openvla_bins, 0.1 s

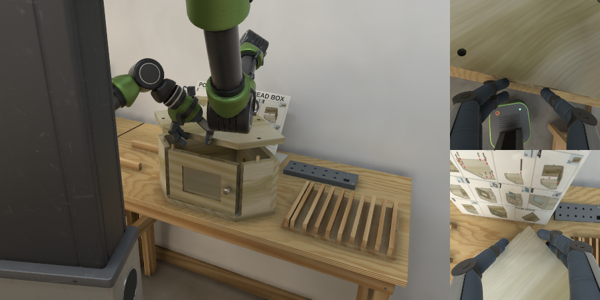R 48 -156 1292, 15 71 69, 95 8 -29, 52, tips 0 -35 145, 12 28 146, -12 41 147. L -82 -29 1041, 18 63 76, 95 9 -30, 50, tips 0 34 146, 12 -33 146, -12 -33 147. Base. Camera 654, 2 -91 -42

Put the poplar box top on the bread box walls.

128 128 128 128 128 128 75 128 128 128 128 128 128 128 128 128 128 128 128 128 128 128 101 128 128 128 128 128 128 128 128 128 128 128 128
